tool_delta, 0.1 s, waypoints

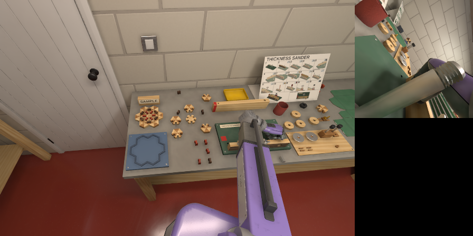R 544 784 449, 43 83 -36, 89 -45 3, 3, tips 15 32 122, 16 64 123, 6 36 86, -9 32 78, -18 32 70. Base. Camera 831, 0 80 60, 100 0 0

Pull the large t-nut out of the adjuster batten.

R499501502536499485498t500508497i500491498m500497495r500499497l502499496 B500500500
